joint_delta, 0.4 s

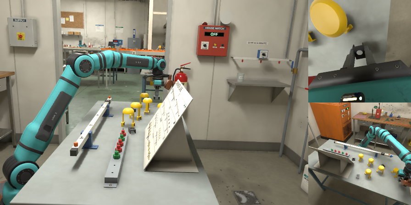R joints -51 28 68 0 84 38, 606 682 67, 0 0 -100, -24 97 0, 28. Camera 865 -1007 446, -16 96 -24, 98 17 4

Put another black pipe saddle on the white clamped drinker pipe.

R511387586501528267490
